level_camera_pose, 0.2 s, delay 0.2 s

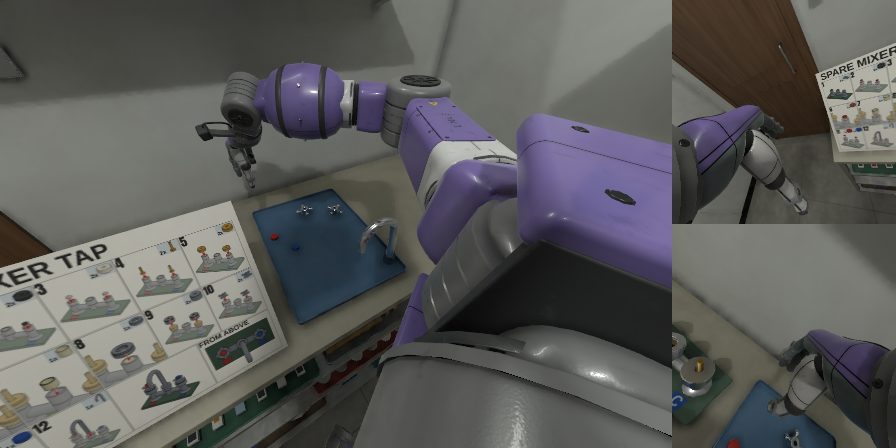R -234 304 514, 0 100 0, -58 0 82, 53, tips 15 13 125, 24 81 126, 6 81 126, -10 40 66. L -423 163 -171, 0 100 0, 86 0 -51, 96, tips 15 12 123, 21 -106 124, 4 -106 125, -13 -107 122. Base. Head -60 43. Camera 483, 0 68 74, 100 0 0
R441576379500600500442500582053t500500500i500500500m500500500r500500500 L394541207500600500586500449096t500500500i500500500m500500500r500500500 B500500500 E500500

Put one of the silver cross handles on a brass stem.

B542559398 E501500
